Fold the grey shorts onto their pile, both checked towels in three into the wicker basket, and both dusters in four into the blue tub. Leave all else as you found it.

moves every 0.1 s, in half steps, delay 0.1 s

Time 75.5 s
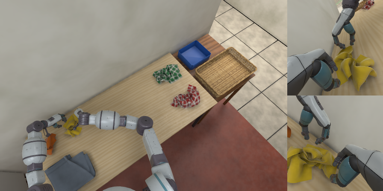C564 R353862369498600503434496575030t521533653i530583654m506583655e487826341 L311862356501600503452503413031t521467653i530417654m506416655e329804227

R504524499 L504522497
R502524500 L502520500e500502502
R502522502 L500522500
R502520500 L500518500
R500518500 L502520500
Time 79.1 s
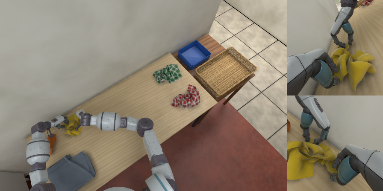C564 R353870370498600503434497575016t521537654i530575655m506573655e487830339 L312871356501600502452502413013t521460654i530425655m506427655e331808229

R495506505t500507500i500495500m500494500 L503506508t500493500i500505500m500505500
R495506507t500507500i500495500m500494500 L501504506i500505500m500504500
Rt501507499i500495500m500494499 L501504506t500494500i500506500m500505500
R497506507t500508499i500494500m500495499 L501506506t500492499i500506500m500505500
Rt500507499i500494499 Lt500492499i500507499m500504500
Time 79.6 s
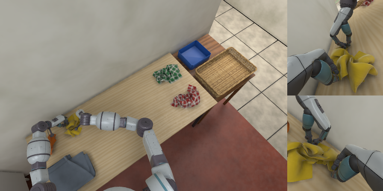C564 R353870371498600503434497575000t521545654i530567655m506563655e486830339 L313871357501600502452502412000t521453654i530433655m506436654e331808230

Rt500506500i500495499 Lt501490497i499506498m500502499
Rt500506499 Lt503476491i499515494m500507496
Rt500504499i500498499 Lt505465484i498522489m501511494
Rt502516494i499489496m500495498 Lt506463482i498525488m501511494
Rt503529488i498481492m501491496 Li497524488
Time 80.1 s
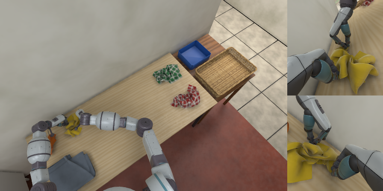C564 R352870371498600503434497575000t521549654i530564655m506561654e486830339 L313872358501600502452502412000t519446653i531437655m505439654e331808231

Rt505537482i498475488m501488493
Ri500474488
Rm502490494
Rm503492495
hold
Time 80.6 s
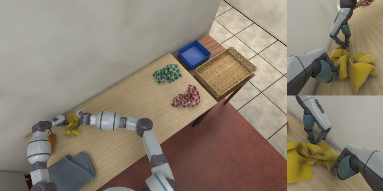C564 R352870372498600503434496575000t520553653i529563655m505558653e486830339 L313872358501600502452502413000t519445652i531438655m504440654e331808231

Rm499490494
R500502500 L500500500
R500494500e503492504 L500494500
R500486500e501488506 L498486500
R500478500m503492496e499486506 L498478500
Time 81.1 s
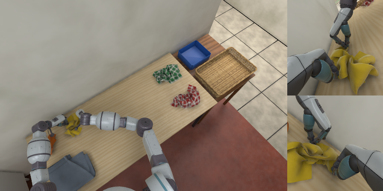C564 R352870371498600503434496575000t520553653i529563655m504557652e486829339 L313871358501600502452502413000t519445652i531438655m504440654e331808230

R500478500 L500476500
R500476500 L500476500
R500478500m498491494 L500478500
R500480500t499500500i500501499m496506500 L500480500t503504501i499498500m502496501
R500484500m497506501 L500484500
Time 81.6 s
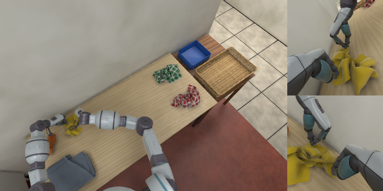C564 R352864372498600503434496575000t522552653i530563655m509558654e486826340 L313865358501600502452502412000t519444652i531438655m504440654e330806230

Rt500499500i500501499 L502492500
R498496500t502513495i500490496m500499499 Lt503492498i499506498m500502499
Rm500497498 L500500500t503489496i499508497m500503498
Rt502509497i500492498m500498499 Lt502494498i500505498m500502499
Rt501501499i500498499m500501500 Lt502499499i500502499m501500500
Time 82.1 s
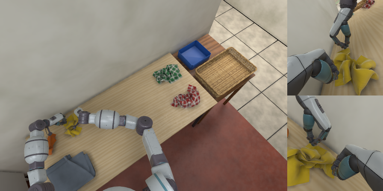C564 R352862372498600503434496575000t520553652i530565655m506563654e485826341 L313863358501600502452502412000t519446653i530435655m505437654e330805230

Rt501500499i500498499 Lt502501500i500501500m500499500
hold
Lt501499499m499500500
Rt500502500 Li500501499m500501500
hold
R500500502t500499500i500502500m500503501 L500500502t501502500i500497500m500497500
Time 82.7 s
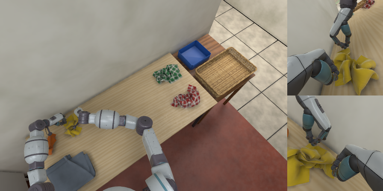C564 R352862372498600503434496575000t520551652i531565655m506563654e485826341 L313863358501600502452502412000t519448652i530436655m505436654e330805230

R498498502t500486501i501514502m500515502 L503498504t501514502i501485502m500490501
R495498505t501475501i500524501m500521502 L503498508t501526501i501479501m500476501
R493496507t501474500i499526500m500522500 L505498507t501526500i500479500m500475500
R493496509i499515499m500516499 L505498507i499484499m500484499
R495496509 L503496508m500492499
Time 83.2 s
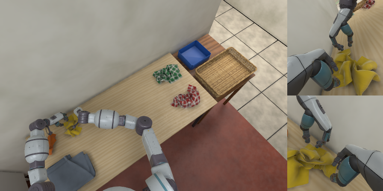C564 R351862372498600503434496575036t521530653i531588656m506584655e484825341 L314863359501600502452502413036t521471653i531415656m505415655e331805231

R495498507 L503496510t500502500m500497500e503490508
R493498507 L503496510
R493496507t500500501i499500500 L503494510t501499500i499500499
R493496507t500501501 L505496507
R493498505 L505498507
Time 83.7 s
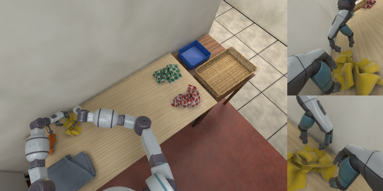C564 R350861375498600503434497575051t521522653i530593655m506593654e483824340 L315862361501600502452502412051t521478653i530407655m505407654e331803233

R494498503 L505498507
R496498503
hold
hold
Rt500501500i500498500
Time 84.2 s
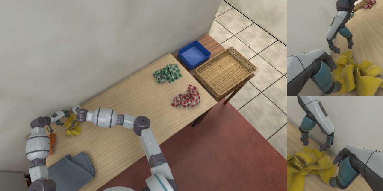C564 R349860376498600503434496575050t521523653i530593655m506593654e481823340 L316861363501600502452502412050t522477653i529407654m505407654e332803234

R502502502t500504500i500494500m500496500
R501504504t500505500i500493500m500495500 L500500502500502500500
R501506504500502498500t500505500i500493500m500495500 L501500504500504500500
R501506504t500505500m500495500 L499502504500506500500
R501508504502504498500t500503499i500496499m500499500 L498504502500506500500
R501508504502504498500t501513497i500491498m500496499 L500504502500506500500
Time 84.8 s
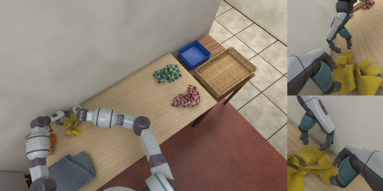C564 R349861376499600503435497576037t521529654i529585655m506587654e481823340 L315861363501600502449502414050t522477653i529407654m505407654e333803236

R501508504502502498500t500500499i500500499m501500500 L501504504500508500500
R501508504501502496500t500507499i500497499m500497499 L499504504500508500500
R500510502501502496500t499495502i500505501m500500501 L501506504500506500500
R498510502502504498500 L500506502500506500500
R500510500 L500508500500506500500
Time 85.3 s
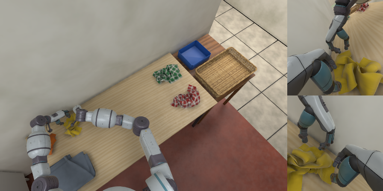C564 R349863377502600504437498578026t522536652i529581654m506584654e479823339 L315863364501600502444503417050t522477653i529407654m505407654e335803239

R500510500502502498500 L498508502500506502500
R500510500 L500510502498506502500
R498510500 L500508500498506500500
R500512500 L500510500
R500514500 L500512500500502500500
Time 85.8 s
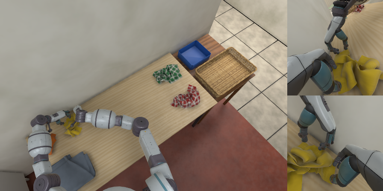C564 R349866378503600505438498579033t521532654i530584655m506585655e478824339 L315865364501600502439502421050t522477653i529407654m505407654e338804243

R500514500e502500502 L500516500
R500512500 L500518500
R500510500 L500520500
R500512500 L498518500
R500510500 L498516500
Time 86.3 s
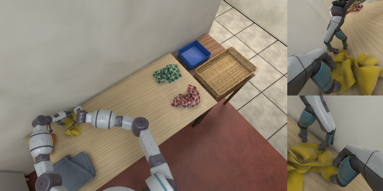C564 R349869378503600505438498579033t521532654i530584655m506585655e479825339 L316869364501600501439502421050t522477653i529407654m505407654e339806243

R500506500 L500512500
R500506500 L500508502
hold
Rt501500499
L500502500
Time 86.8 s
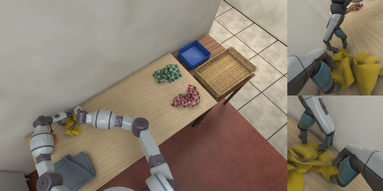C564 R349870378503600505438498579032t521532654i530584655m506585655e478826338 L315872364501600501439502421050t522477653i529407654m505407654e340807244

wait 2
Lt499500501
Rt502500501 L500504500
L500506500
Ri501501500
hold
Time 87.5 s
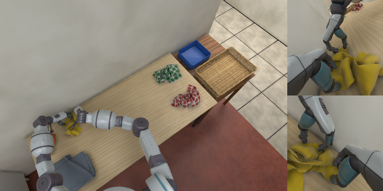C564 R349870378503600505438498579032t521532653i530584655m506585655e479826338 L316872364501600501439502421050t521477654i529407654m505407654e339807244

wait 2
Rt500503500i499497500m500496500 Lt500496499i500502500m500503500
Rt500505500i499495500m500494500 Lt500494499i500504500m500505500
Rm500494500
Rt500505500i500495500m500494500 Li500503500m500505500
Rt501505500i500495500m500494500 Lt501497500i500503500m500505500
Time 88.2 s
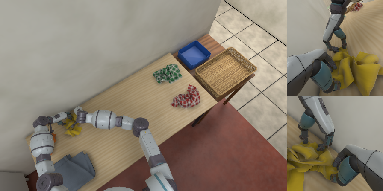C564 R349870377503600505438498579024t521535653i529580655m506579655e478826338 L315872364501600501439501421042t521473653i529410654m505412654e339807244

Rt501505500i500495500m500494500 Li500503500m500505500
Rt501506500i500495500m500494500 Lt501497500i500503500m500505500
Rt500506500i500495500m500494500 Lt501496500i500503500m500505500
Rt500506500i500495500m500494500 Li500503500m500505500
Rt500507500i500494500m500494500 Lt500496500i501503500m500505500
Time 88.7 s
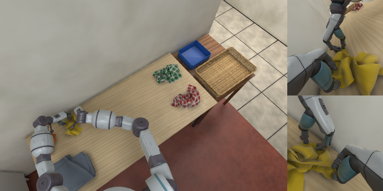C564 R349870377503600505438498579009t521542654i530572655m506569655e478826338 L315872364501600501439501421033t521471653i529415654m505420654e339807244

Rt500507499i500494500m500494499 Lt500496500i501503500m500505500
Rt500507499i500494500m500494499 Lt500495500i500503500m500505500
Rt500507499i500494499 Lt500495500i500503500m500505500
Ri500493499 Lt500495500i500503501m500505500
Rt501509497i500493497m500496498 Lt500495500i500503501m500505500
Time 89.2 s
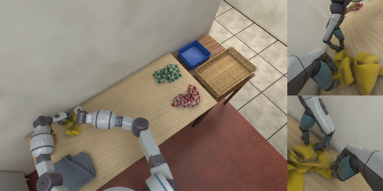C564 R349870378503600505438498579000t521547654i530566655m506563655e479826338 L315872364501600501439501421022t521466653i530420654m505428654e339807244

Rt503523492i499483494m501491496 Lt500495500i500504500m500505500
Rt505536484i499476489m501487493 Lt500494500i500506500m500505500
Rt505539482i499474488m502487493 Lt501494500i500506500m500506500
Lt501493500i500506500m500506500
Lt500493499i500506499m500505499
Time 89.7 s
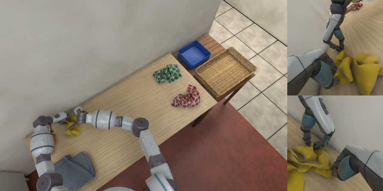C564 R349870377503600505438498579000t521548654i529563655m508560655e479826338 L315871364501600501439501421010t521461654i530427655m505435655e339807244

Ri499475488 Lt500492499i500506499
Lt500493500i500505500
Lt500494500i500504500
Li500506500
Lt500497498i500507499
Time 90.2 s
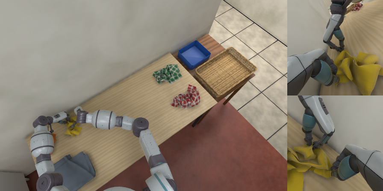C564 R349870378503600505438498579000t522548654i531562655m511561655e479826338 L316871364501600501439502421001t521456655i530433655m505437655e339807244

L498508502t501488497i499506498m501504499
Lt502474492i499514494m501509496
Lt504461484i498521489m502513493
Lt505458481i498525487m502515491
Li497524488
